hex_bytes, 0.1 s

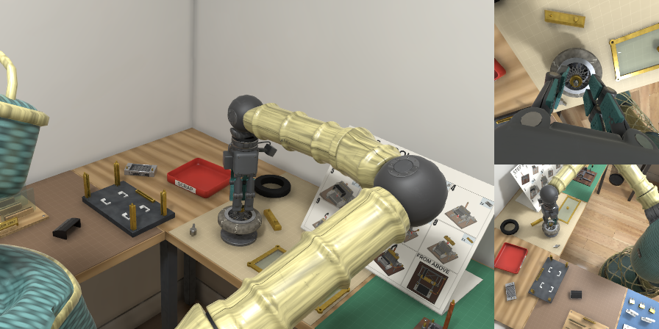R 27 708 1153, 0 100 0, 17 0 -99, 38. Camera 820, 3 47 88, 100 -6 0

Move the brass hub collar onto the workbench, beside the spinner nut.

7FF7FE83E800800800FF4
